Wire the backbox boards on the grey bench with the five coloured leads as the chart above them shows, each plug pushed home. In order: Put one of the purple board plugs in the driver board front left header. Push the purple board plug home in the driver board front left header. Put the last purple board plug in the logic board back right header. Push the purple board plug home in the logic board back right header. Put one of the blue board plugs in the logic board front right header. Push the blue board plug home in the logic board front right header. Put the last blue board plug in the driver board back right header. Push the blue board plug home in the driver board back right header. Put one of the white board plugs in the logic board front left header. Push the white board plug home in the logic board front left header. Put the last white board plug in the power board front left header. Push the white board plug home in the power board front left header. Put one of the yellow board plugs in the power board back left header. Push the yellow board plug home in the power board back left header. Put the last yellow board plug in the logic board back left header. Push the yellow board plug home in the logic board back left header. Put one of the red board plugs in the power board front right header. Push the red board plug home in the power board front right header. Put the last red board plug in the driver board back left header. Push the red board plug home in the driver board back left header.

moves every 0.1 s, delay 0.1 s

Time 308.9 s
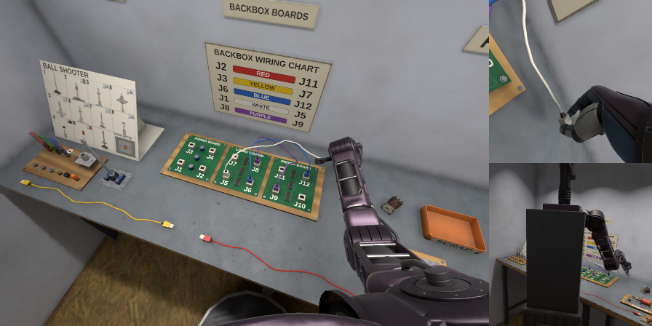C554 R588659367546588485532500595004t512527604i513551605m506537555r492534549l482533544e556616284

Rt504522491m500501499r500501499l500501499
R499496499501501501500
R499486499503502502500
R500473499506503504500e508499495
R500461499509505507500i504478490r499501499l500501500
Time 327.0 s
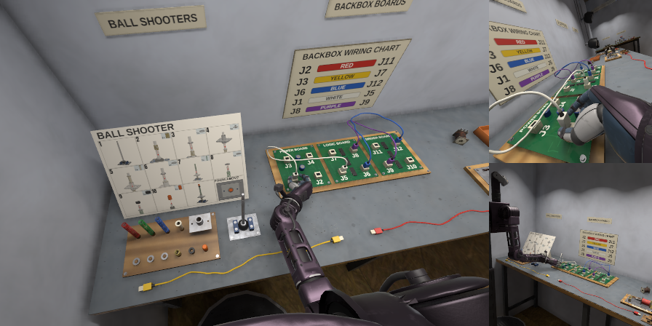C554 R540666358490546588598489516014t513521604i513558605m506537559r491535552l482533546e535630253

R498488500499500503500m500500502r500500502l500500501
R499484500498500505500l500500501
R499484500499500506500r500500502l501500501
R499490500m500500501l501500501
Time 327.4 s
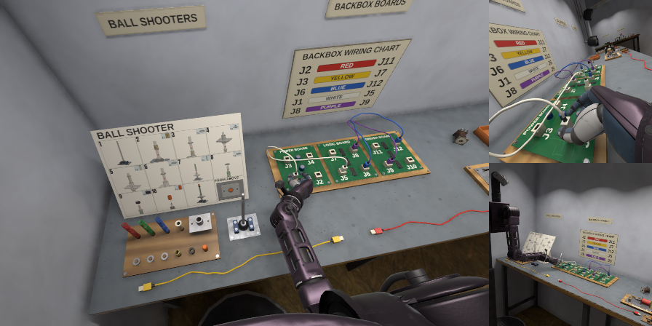C554 R540662358488547588598493517014t513521604i513558605m506537561r491535554l481533547e534630252

Rl500500501
Rr500499501l500500501
Rl500500501
Rt500502500i500498500l501500502
Rt500510500i500495500
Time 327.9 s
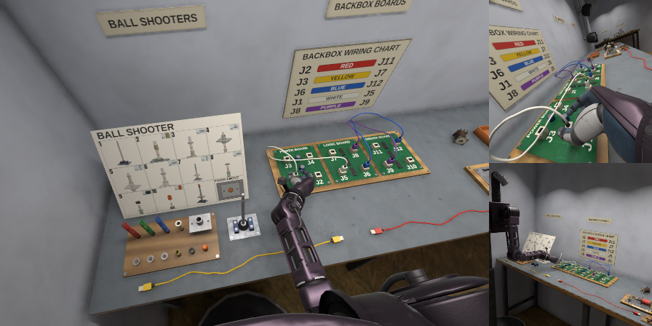C554 R540659358487546588599497517014t513521604i513557605m506537562r492534556l482533549e534630251

R500499499t500508500
Rt500504500i500495500
R500500499t500503500i500495500
R500501500t500503499i500496499
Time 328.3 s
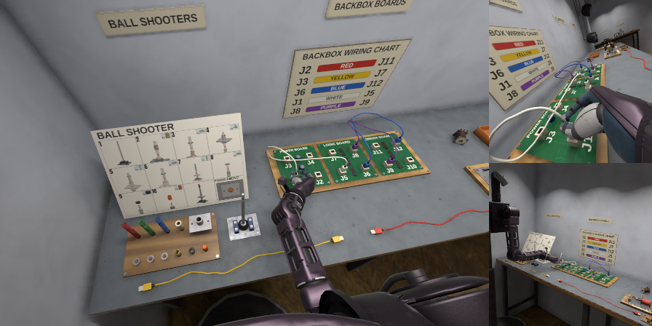C554 R540659358487546588599497517003t513528604i513551606m506537562r492533556l482533550e534630251

Rt500501500i500499500
Rt500505498i501494498l500500499
R499501500t501512496i502487496m500499498r500500498l500500498
Rt500501500i500499500m500499501r500501500l500499500
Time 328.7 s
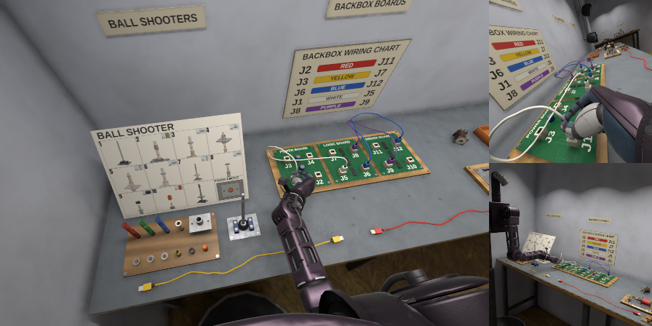C554 R540659358487546588599497517000t513532604i514547604m506537562r492533556l482533550e535630251

R499502500t500505499i501496499m500500499r500501499l500500499
R499505500i501495498m500500499r500501498l500500499
R498508500t500506498m500500498
R497511500m500500498r500500498l500500499
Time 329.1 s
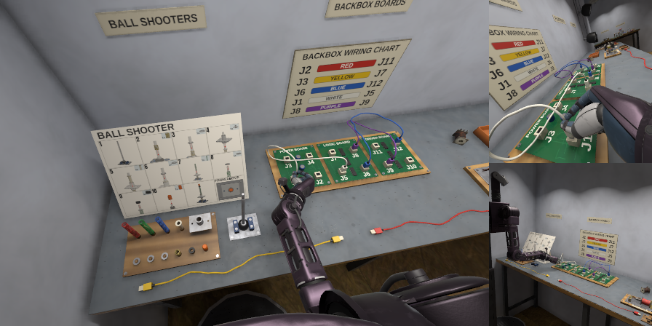C554 R540660359487546588599496517000t515532604i514546605m506536560r492534553l482533548e534630252

R497513500l500500499
R497513501
R496516501
R496516501
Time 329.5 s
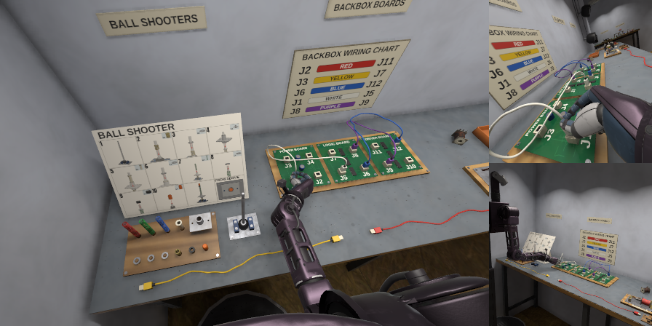C554 R540662359487544589599496516000t516533603i515545604m506537559r492534552l482533547e534630253

R495515501
R497509502
R498502502498500501500
R499499502
